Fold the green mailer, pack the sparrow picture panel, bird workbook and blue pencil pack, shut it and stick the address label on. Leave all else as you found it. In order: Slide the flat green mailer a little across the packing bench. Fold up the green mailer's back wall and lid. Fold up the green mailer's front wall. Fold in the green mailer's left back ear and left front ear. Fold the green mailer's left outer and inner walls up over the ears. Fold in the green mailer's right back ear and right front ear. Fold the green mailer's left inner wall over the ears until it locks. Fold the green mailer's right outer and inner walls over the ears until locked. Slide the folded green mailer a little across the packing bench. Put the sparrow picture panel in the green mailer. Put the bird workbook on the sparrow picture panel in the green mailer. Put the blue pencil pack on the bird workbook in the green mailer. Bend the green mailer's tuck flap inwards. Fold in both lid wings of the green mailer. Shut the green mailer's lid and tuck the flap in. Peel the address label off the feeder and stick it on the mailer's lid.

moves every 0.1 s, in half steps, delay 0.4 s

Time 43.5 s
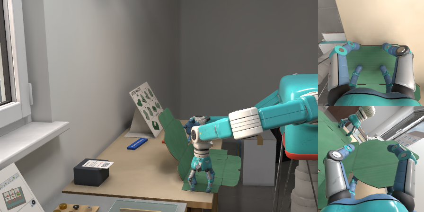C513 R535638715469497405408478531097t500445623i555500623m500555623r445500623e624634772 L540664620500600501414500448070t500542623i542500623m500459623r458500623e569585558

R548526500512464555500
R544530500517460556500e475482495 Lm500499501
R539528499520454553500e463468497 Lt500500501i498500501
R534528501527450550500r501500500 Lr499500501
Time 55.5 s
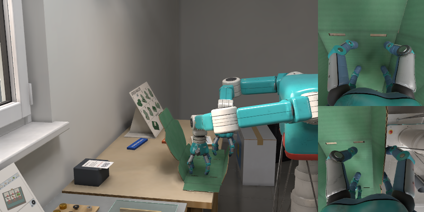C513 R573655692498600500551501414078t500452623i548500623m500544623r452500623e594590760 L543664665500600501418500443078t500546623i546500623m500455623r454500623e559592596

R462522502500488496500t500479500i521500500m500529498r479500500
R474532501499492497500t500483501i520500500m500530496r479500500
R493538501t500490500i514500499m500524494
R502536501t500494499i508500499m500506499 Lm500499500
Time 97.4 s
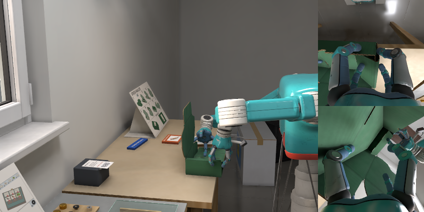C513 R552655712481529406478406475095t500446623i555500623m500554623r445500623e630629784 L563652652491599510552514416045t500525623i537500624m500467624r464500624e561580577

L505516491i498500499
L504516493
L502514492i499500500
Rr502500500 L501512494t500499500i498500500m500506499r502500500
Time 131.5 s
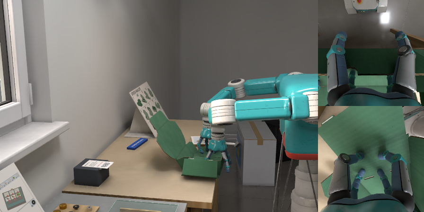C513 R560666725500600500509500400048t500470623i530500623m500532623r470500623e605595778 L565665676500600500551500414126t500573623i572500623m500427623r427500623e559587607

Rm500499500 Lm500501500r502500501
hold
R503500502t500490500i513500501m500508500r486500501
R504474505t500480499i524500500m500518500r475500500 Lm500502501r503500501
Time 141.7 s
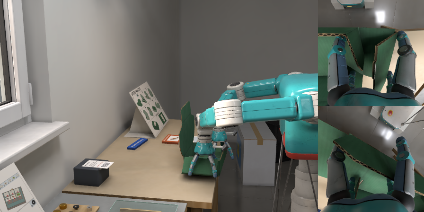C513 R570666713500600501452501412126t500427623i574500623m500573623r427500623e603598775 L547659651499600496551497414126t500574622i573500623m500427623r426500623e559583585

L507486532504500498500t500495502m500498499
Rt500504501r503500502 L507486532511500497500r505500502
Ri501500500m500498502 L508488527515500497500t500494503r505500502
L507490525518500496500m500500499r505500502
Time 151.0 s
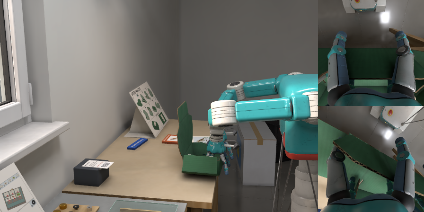C513 R570666713500600501452500412126t500427623i573500623m500573623r427500623e603598775 L562665671499600501551501414126t500573623i573500623m500427623r426500623e559587602

Li500500499
R500500504499498497500i501500500m500497500 Lr503500501
R498492508499494497500 Lt500501501r503500502
R495482513499482497500r502500500
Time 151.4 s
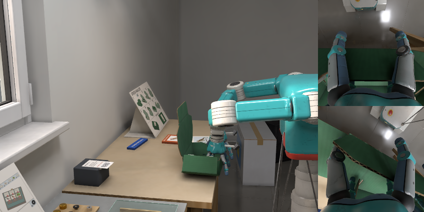C513 R570666713500600501452501412126t500427623i572500623m500573623r427500623e603598775 L562665671498600501551502414126t500573623i573500623m500427623r426500622e559587602

R496474519498472496500m500501500
R498470524498466495500t500499500m500503500 Lr504500502
R499472527498460495500t500498499 Li500500501m500502501
R497476530498456499500m500501500r499500500 Lt500499500r504500501
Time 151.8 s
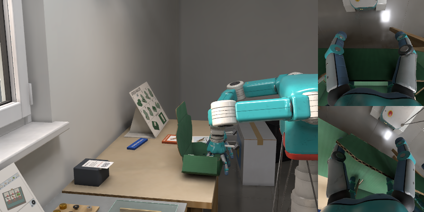C513 R570666714501600500453501411126t500429624i573500623m500571624r428500624e603597775 L562665671498600501551502414126t500572623i573500623m500427623r426500622e559587602

R498484529497458501500r498500500
R499490518500474500500 Lr504500501
Lt500500499
hold
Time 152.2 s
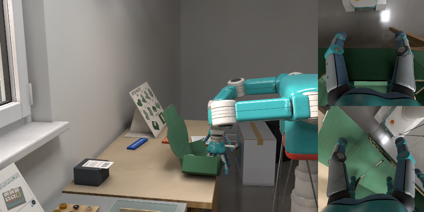C513 R569660719504600500477500403126t500428624i573500623m500573623r430500623e605593779 L562665671498600501551502414126t500573623i573500623m500427623r426500623e559587602

Lr505500502
Rt500505500i496500500m500496500r504500500
R497502494501504503500t500512500i488500500m500488500r512500500 Lm500503502
R493506489501508507500t500512500
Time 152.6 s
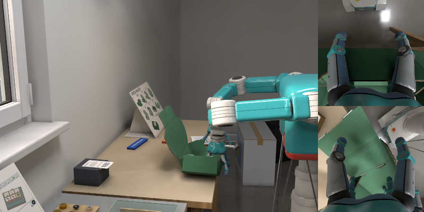C513 R569658723504600500497500400126t500427623i573500623m500573623r428500623e607591781 L562665671498600501551502414126t500572623i573500623m500427623r426500623e559587602

R487506490502508505500t500510499i490500499m500490499r510500499
R481504496502506501500t500507499i490500499m500490499r510500499 Lt500500501i499500500r506500502
R476504502500510500500t500505500i489500500m500489500r511500500
R472506505500514500500t500505500i502500500m500488500r512500500
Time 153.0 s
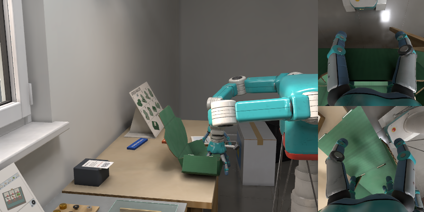C513 R569658722503600500496500400122t500433623i568500624m500568624r433500624e606591781 L562665671498600501551502414126t500572623i573500623m500427623r426500623e559587602

R469504506500514500500t500505500m500488500r512500500 Lm500503501r506500503
R471500507500512500500t500507500m500489500r511500500
R481496505500510500500t500508500m500495500r505500500
R493494501500508500500t500508501m500496500r504500500 Li501500500
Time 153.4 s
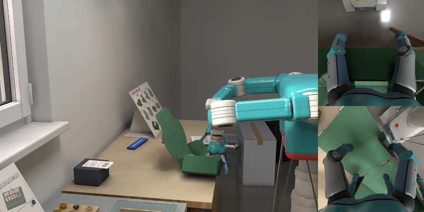C513 R565660721501600501489501401097t500444623i556500623m500554623r446500623e605592779 L562665671498600501551502414126t500573623i572500623m500427623r427500623e559587602

R498492499499508502500t500508501 Lm500503501
R499490497500508500500t500499500i497500501m500499500r501500500
R498490495500506500500t500502499i483500501m500487497r513500497 Lr506500502
R498490492t500514496i464500498m500470490r530500490
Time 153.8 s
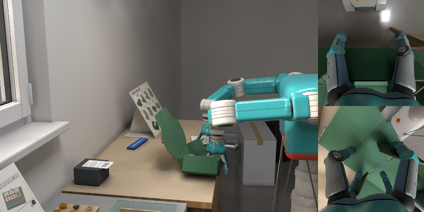C513 R560660723501600500480501402077t500451623i562500623m500542623r458500623e604593777 L562665671498600501551502414126t500573623i572500623m500427623r427500623e559587602

R498494492t500529491i448500489m500458479r542500479 Lm500504501
R497496489t500525492i456500489m500468483r532500483 Li499500500
R496498486t500490503i506500501m500524508r472500508 Lt500500499
R496498482i525500506m500531513r459500514
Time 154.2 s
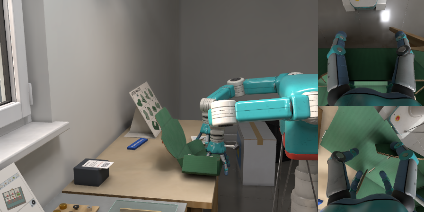C513 R559659722501600500475500403070t500456623i559500623m500539623r462500623e604593777 L562665671498600501551502414126t500573623i573500623m500427623r427500623e559587602

R496500479i532500506m500531511r457500511
R494500478i523500501r470500501e487498479 Lr507500502
R493498475i515500500e487494479 Lm500505502
R493498471i509500499r491500499
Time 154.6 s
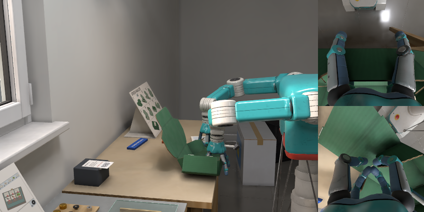C513 R559658720501600500475500403016t500479617i516500617m500509612r491500613e602593775 L562665671498600501551502414126t500573623i572500623m500427622r427500623e559587602

R494498467i504500499r499500499 Lr507500503
R494498467i501500499r503500500 Lt500500501m500505503
R494498469i497500500r507500500 Li501500500
R491500472i496500500r509500500
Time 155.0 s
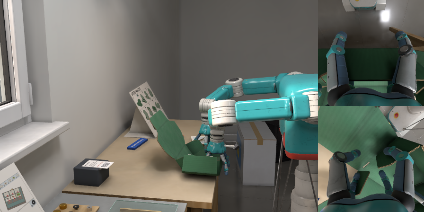C513 R557659715501600500475500403065t500460623i547500624m500538623r447500623e600592771 L562665671498600501551502414126t500573622i572500623m500427622r427500623e559587602

R476506477i494500500r509500500
R463510484i494500500r509500500 Lm500505502
R472506493i494500500r507500500 Li499500500
R495500497i495500500r505500500
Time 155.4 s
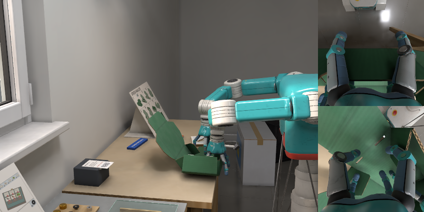C513 R556659709501600500475500403066t500460623i549500623m500539623r448500623e597593766 L562665671498600501551502414126t500573623i573500623m500427623r427500623e559587602

R527492492
R550488489i498500500 Lm500506502
R540490495r501500501
R517494507
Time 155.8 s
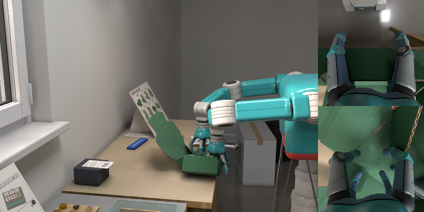C513 R550660705501600500475500403066t500460623i542500623m500539623r459500623e595594760 L562665671498600501551502414126t500573623i573500623m500427623r427500623e559587602

R502498529r500500501
R496498551i501500501r499500500 Lm500506502
R500496564
R507490564
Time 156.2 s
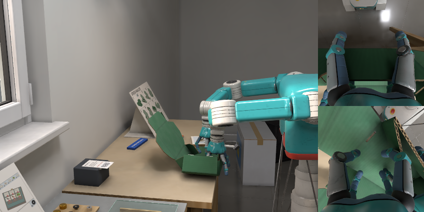C513 R557659704500600500475500403066t500460623i538500623m500539623r462500623e596594763 L562665671498600501551502414126t500573623i573500623m500427623r427500623e559587602

R510470556e524474546
R510450543i500500499 Lr508500503
R513434530
R516428521
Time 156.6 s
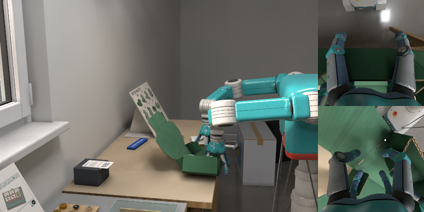C513 R557658713501600500475500403066t500460623i539500624m500539623r461500624e599593770 L562665671498600501551502414126t500573623i573500623m500427623r427500623e559587602

R510452510
R502484504
Lt500500499
hold
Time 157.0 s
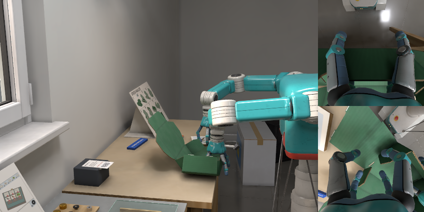C513 R560649723500600500475500403066t500460623i539500623m500539623r461500623e604586779 L562665671498600501551502414126t500573623i573500623m500427623r427500623e559587602

Ri501500500r499500500 Li500500501
Rt500495501i509500502m500505501r491500501
Rt500485503i526500501m500516503r479500501
Rt500475502i539500496m500526502r454500492 Lt500500501
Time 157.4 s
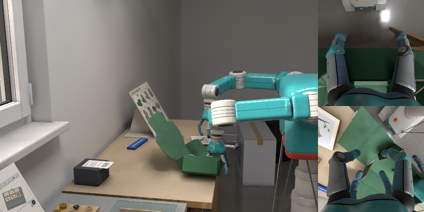C513 R561643725501600500474500403066t500460623i539500623m500539623r461500623e606583781 L562665671498600501551502414126t500573623i573500623m500427623r427500623e559587602

Rt500474499i542500489m500528499r455500487 Li498500500
Ri533500486r469500487 Lt500499501m500507503
Rt500490497i520500488r484500490
Ri510500492r491500493
Ri504500497r494500495 Li501500499
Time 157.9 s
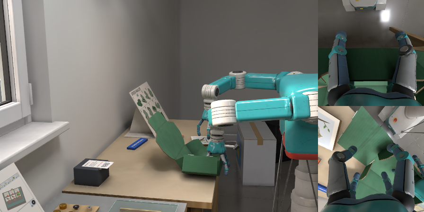C513 R561643725501600500474500403094t500446626i561500625m500553626r440500625e605583781 L562665671498600501551502414126t500573623i573500624m500427623r427500623e559587602

R501498503t500504500i502500498m500497499 Lm500507502
R499504518490496501500t500513500i501500499m500489499
R498510536476490502500t500513500
R496514539470488504500t500511500m500489500 Li501500500
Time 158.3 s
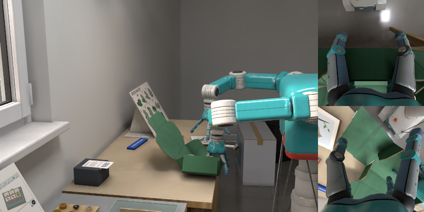C513 R561643725501600500474500403126t500428623i594500611m500572624r407500611e605583781 L562665671498600501551502414126t500572623i571500624m500427623r427500623e559587602

R496518532470490504500t500507500m500489500 Lt500501499
R494518522469492498500t500505500m500488500
R493520517466494495500t500505500m500489500
R493522512465496494500t500505500m500488500
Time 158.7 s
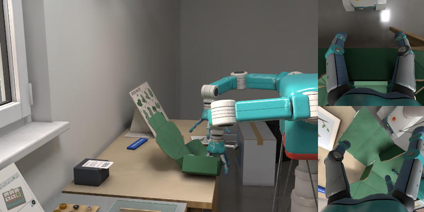C513 R561644728500600491478492403111t500438623i596500609m500563623r404500608e610585786 L562665671498600501551502414126t500572623i572500623m500427623r427500623e559587603

R493522508465498492500t500507500m500490500
R494520499466498490500t500508500m500495500
R493518489469498489500t500508500m500496500 Lt500500501i499500501m500507503
R491518479473500487500t500508500
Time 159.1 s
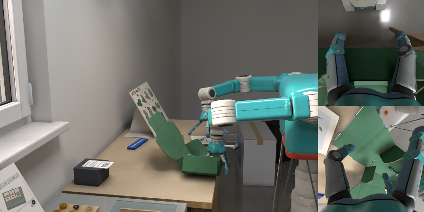C513 R560649733502595468484468407091t500446623i596500609m500550623r404500608e617592792 L562665671498600501551502414126t500573623i573500623m500427623r427500623e559587602

R490516473477500487500t500501500m500492499e483526477
R490512473484500491500t500510498i497500502m500479495r501500502 Lt500499500
R491510474491500492500t500504499i500500499m500495499r500500501
R491510476494500494500t500502500i501500499m500506501
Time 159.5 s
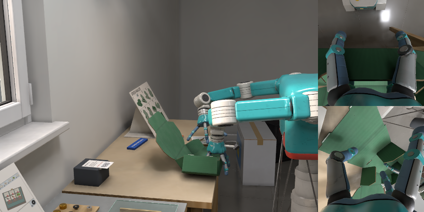C513 R559653733508583445482447417074t500455623i596500609m500542623r404500608e619600792 L562665671498600501551502414126t500573623i573500623m500427623r427500623e559587602

R485508478496500495500
R482506478498500496500t500498501i501500500
R481504480499500497500r499500499 Lm500506503
R483504481499502497500m500501500
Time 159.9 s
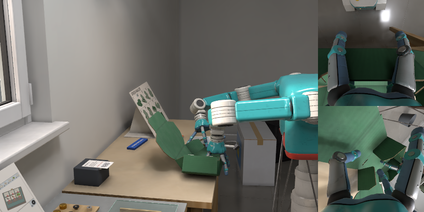C513 R557656727515574435478438425052t500463622i594500610m500528621r404500609e616605787 L562665671498600501551502414126t500573623i573500624m500427623r427500623e559587602

R486504480501502498500 Li499500499
R488502481501502498500
R489500482 Li500500499
Ri500500499 Lm500506502
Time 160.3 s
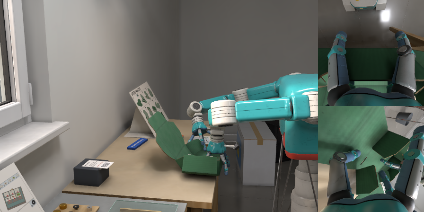C513 R553658722517572433476437426065t500461623i597500608m500539623r405500610e611607781 L562665671498600501551502414126t500572623i573500624m500427623r427500623e559587602

R499498497 Li501500500r508500502
Ri501500499 Li501500500
Ri503500497
Ri503500497 Lm500506501
